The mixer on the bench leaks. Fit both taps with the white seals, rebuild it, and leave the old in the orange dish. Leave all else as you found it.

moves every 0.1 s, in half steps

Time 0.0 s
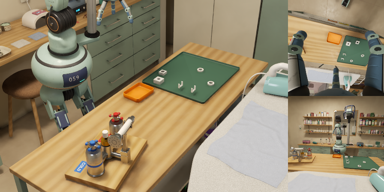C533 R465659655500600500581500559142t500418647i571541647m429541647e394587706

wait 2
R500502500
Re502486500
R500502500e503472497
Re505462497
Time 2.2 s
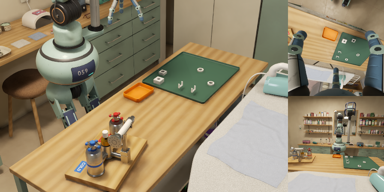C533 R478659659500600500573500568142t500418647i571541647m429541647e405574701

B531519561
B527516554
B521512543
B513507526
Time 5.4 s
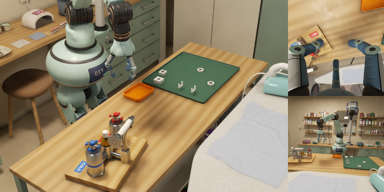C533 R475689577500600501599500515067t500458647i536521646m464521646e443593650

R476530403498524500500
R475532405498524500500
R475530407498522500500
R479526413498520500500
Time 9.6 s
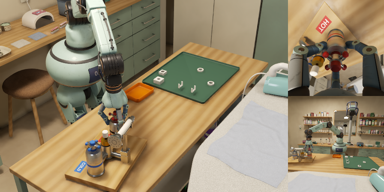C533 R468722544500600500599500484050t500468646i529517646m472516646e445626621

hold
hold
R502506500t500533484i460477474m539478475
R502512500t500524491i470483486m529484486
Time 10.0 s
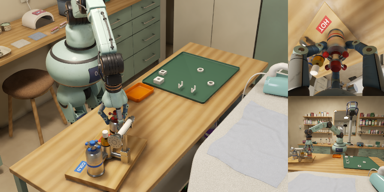C533 R468722544500600500599500484050t500468646i529517646m472516646e445626621

R500512500t500508498i489494497m511494497
R500508500t500499500i500501500m499500500
Rt500497500i502501500m498501500
R500498500t500496500i503502500m496502500
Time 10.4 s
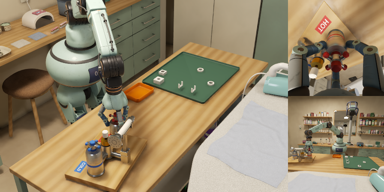C533 R468724544500600500599500484055t500465646i531518647m470517646e445627621

R500484500
R500470500m498501500
R500454500t500499500i501501500m498501500
R500444502t500498500
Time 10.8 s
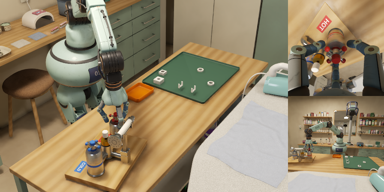C533 R468718544500600500599500484060t500462646i533519647m467518646e444625622

R500446500i501501500m499501500
R500456500t500505500i495497500m505498500
R500472500t500511500i490494500m510495500
R500488500t500511500i490494500
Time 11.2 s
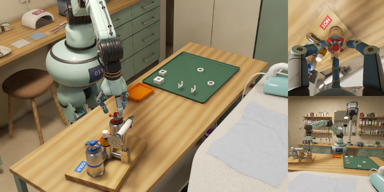C533 R468709544500600500599500484058t500463646i532519647m468518646e444621624

Rt500511500i490494500m510494500
Rt500501500i498499500m502499500
R500504500t500504499i494496498m506496498
Rt500504500i496498500m504498500
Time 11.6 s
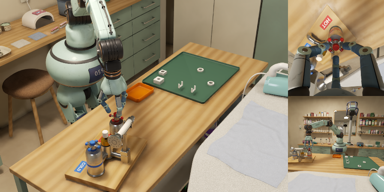C533 R468708544500600500599500484037t500473646i523513646m477513646e444621624

Rt500504500m503498500
Rt500503501m502499501
Rt500502500i497498499m503498499
Rt500506498i492495496m508496497
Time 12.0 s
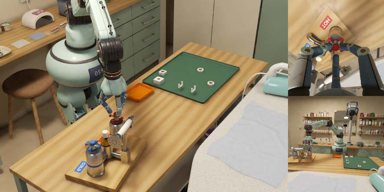C533 R468708544500600500599500484028t500478646i519511646m481511646e444621624

R500502500t500502499i497498499m502499499
R500508500t500499500i502501501m498501501
R498514500
R500514500
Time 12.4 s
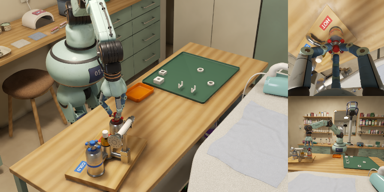C533 R468710544500600500599500484025t500479646i517510646m483510646e444621624

R500510500t500500501
Rt500500501
hold
Rt500504500i496498500m503498500
hold
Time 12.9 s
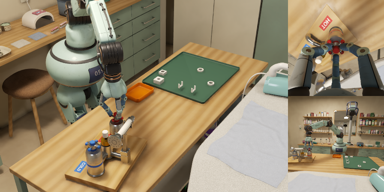C533 R468711544500600500599500484024t500481646i517510646m482510646e444622623

Rt500505500m504498500
Rt500504500i496498500m504498500
R500500500t500504500i496498500m504498500
Rt500499500i498499500m504498500
Rt500501500m500499500
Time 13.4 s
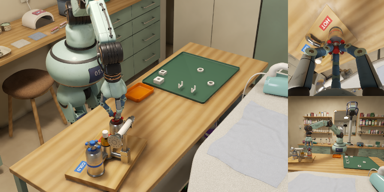C533 R468711544500600500599500484016t500484647i514508647m486508647e444622623

Rt500505498i494496497m504497498
Rt500509496i490494495m509495495
Rt500511495i487492493m512494493
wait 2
R500482500
R500462502
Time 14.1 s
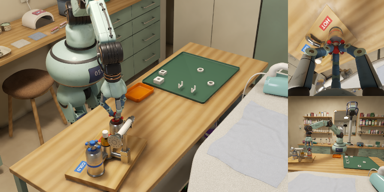C533 R468710544500600500599500484013t500485646i513508647m488507646e444621624

R498452502
R493454508
R484478520
R471506535
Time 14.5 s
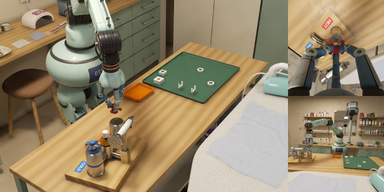C533 R466702546500600500599500484013t500485646i513508647m488507646e442616627

R458528552
R449538565
R444542570
R442544572
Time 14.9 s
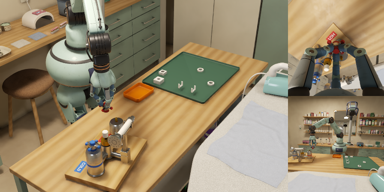C533 R456710559500600500599499484013t500485646i513508647m488507646e438605634

R441546575
R442546572
R449552565
R457560555
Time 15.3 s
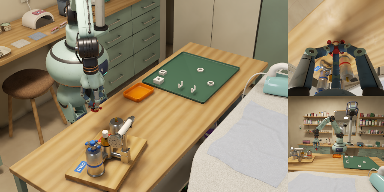C533 R443720574501600499599499484013t500485646i513508647m488507646e433599639

R471574535
R487582515
R497572505
R500554500
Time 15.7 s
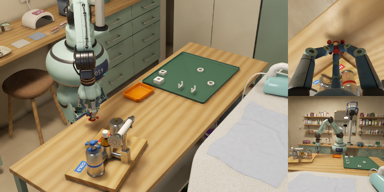C533 R439735579500600500599500484013t500485646i513508647m488507646e433605633

R500540500
R500528500
R500514500i488492493m510494495
hold
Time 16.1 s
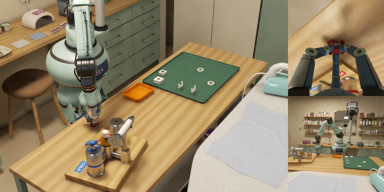C533 R439743579500600500599500484013t500485646i513507647m488507646e434609630

hold
Rt500505498i494496497m505497498
R500500500t500499500i500500501m501500500
R500496500t500498500i502501500m498501500
R500494500t500496500i504502500m497502500
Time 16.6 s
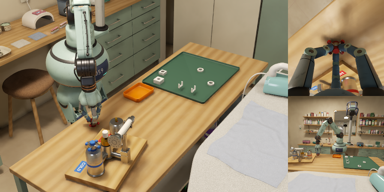C533 R439742579500600500599500484016t500483647i514508647m486507646e434608630

Rt500496499m497502499
Rt500497500
Rt500498500i502501500m498501500
Rm498501501
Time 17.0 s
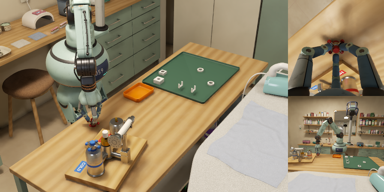C533 R439742579500600500599500484023t500480647i517510647m483509646e433608630

R500496500i501501500
R500480500m499501501
R500462500500504500500t500494500i505503500m494504500
R500436500500532500500t500482500i515509500m484509500
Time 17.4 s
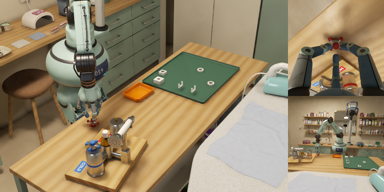C533 R439736579500600500598500480030t500477647i520511647m480511646e433605632

R502416498500562500500t500480500i518510500m482511500
R512418487500576500500
R524430470502582500500t500493500
R542450448502584500500
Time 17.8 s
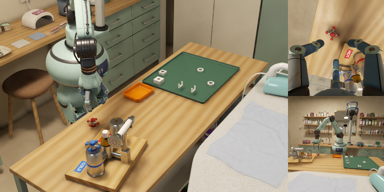C533 R443719575500600500571500429067t500459647i536520647m464521647e433598640

R554464431500584500500
R561470425500584500500
R561472423500584500500
R563472423500586500500
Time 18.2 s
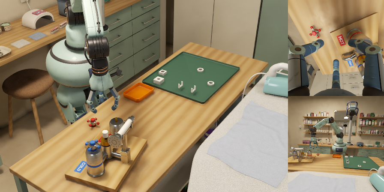C533 R456712558499600500515500401068t500458647i537521647m464521647e438606633

R561472425500584500500
R553478435498574498500
R541486446498564498500
R527508465498554498500
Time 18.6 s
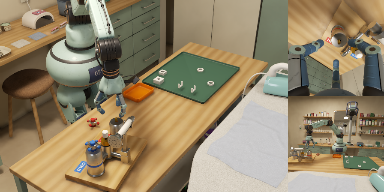C533 R467708545500600500462500407068t500458647i537521647m464521647e443618625

R513532483500546500500
R505550493500530500500
R502558498498514498500
R500552500498506498500
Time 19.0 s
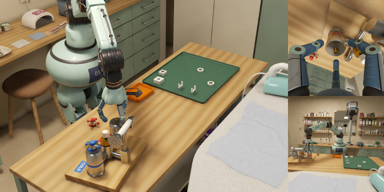C533 R468720544500600500445500416068t500458647i537521647m464521647e444625622

R498540500t500505500i495498500m504497500
R500520500500500500500
R500508500t500505500i495498500m504497500
Rt500506500i495497500m504497500
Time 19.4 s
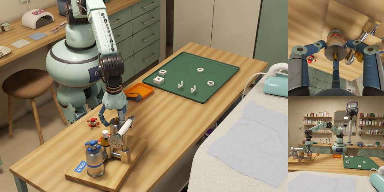C533 R468723544500600500445500417058t500463647i532519647m467519647e445627621

Rt500506500i495497500m504498500
Rt500502500i495497500m505498500
Rt500502499i498499499m502499499
Rt500506498i493496498m507496498
Rt500511497i488493496m512493496
Rt500513496i485491495m515491495
hold
R500498500
hold
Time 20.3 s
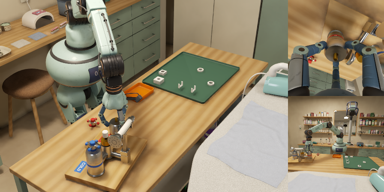C533 R468723544500600500445500417052t500466647i529517647m469517646e445627621

hold
hold
R500482500t500514496i484490494m516491494
R500462500m517490494
R500440500
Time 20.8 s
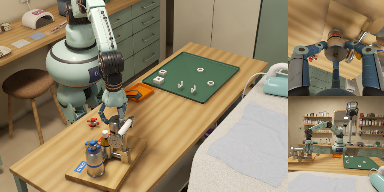C533 R468719544500600500445500417052t500467647i529517647m470517646e444625622

R498428500i483490493
R497430503
R493446504
R479476507
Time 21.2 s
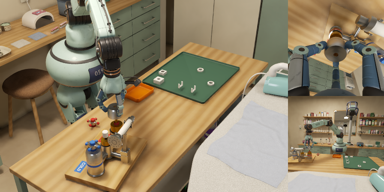C533 R467705544500600500445500417052t500467647i529517647m470517646e443619625

R461504511
R440526517
R425538521
R419542524
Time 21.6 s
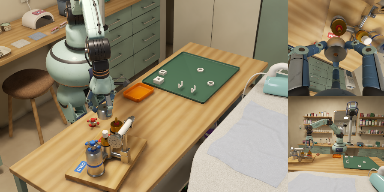C533 R455710548500600500445500417052t500467647i529517647m469517646e438614627

R413542525
R413544525
R415544525
R425552523
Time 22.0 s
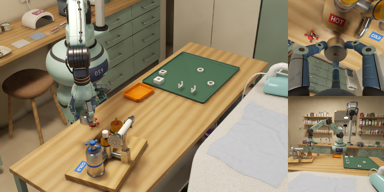C533 R436720553500600500445500417052t500467647i529517647m469517646e429611627

R438562518
R463576510
R484580503
R497566503
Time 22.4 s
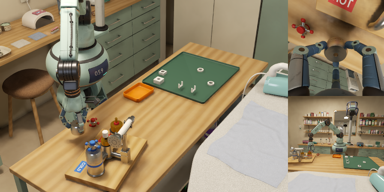C533 R427735556500600500445500417052t500467647i529517647m469517646e426617623

R500550502
R502536500
R500526500
R500514500
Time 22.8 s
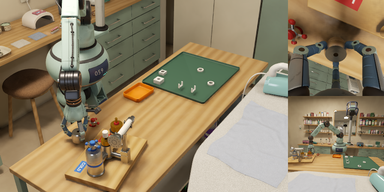C533 R427744556500600500445500417052t500467647i529517647m469517646e426622620

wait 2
Rt500510497i488492496m513492496
Rt500504499i496497499m505497499
Rt500499500i501501500m499501500
Rt500497500i503502500m497502500
Rt500495500i504502500m496502500
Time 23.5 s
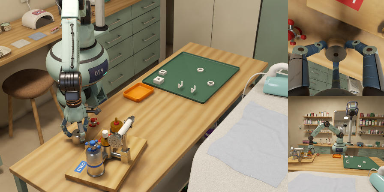C533 R427745556500600500445500417057t500464647i531518647m467518647e426622619

Rt500493500i506503500m495503500
Rt500495500i504502500m497502500
R500498500t500498500m499501500
R500484500
